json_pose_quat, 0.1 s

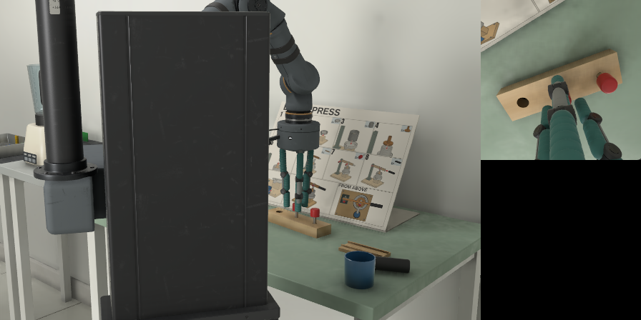R 391 -346 61, 0 0 -100, -66 -75 0, 36. Base. Camera -956 133 484, 95 -24 -22, -24 -97 0
{"arm": {"position": [0.391, -0.346, 0.061], "rotation": [0.001, -0.936, 0.351, 0.001], "gripper": 0.036}, "base": [0.000, 0.000, 0.000]}

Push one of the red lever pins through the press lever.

{"arm": {"position": [0.391, -0.345, 0.061], "rotation": [0.001, -0.937, 0.351, 0.000], "gripper": 0.012}}
